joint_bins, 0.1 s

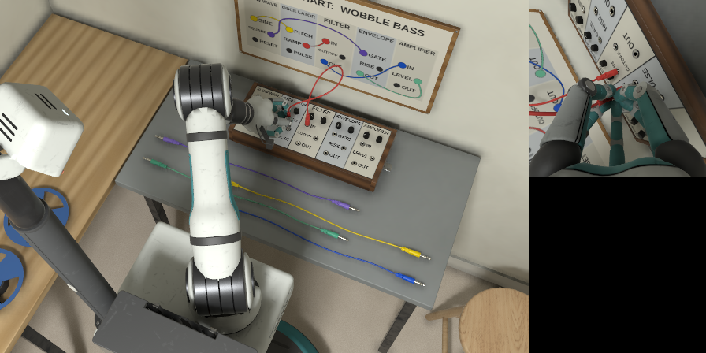R joints -29 49 106 -87 43 23, 643 121 916, 57 -47 -67, 26 88 -40, 7, tips 0 -17 145, 6 -5 140, 6 7 141, -6 5 139, -17 -2 145. Torso joints 767. Base. Camera -238 -257 2347, 43 22 -88, 41 -91 -3

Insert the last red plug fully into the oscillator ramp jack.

128 130 126 128 128 128 0 128 128 128 128 128 128 128 128 128 128 128 128 128 128 128 128 128 128 128
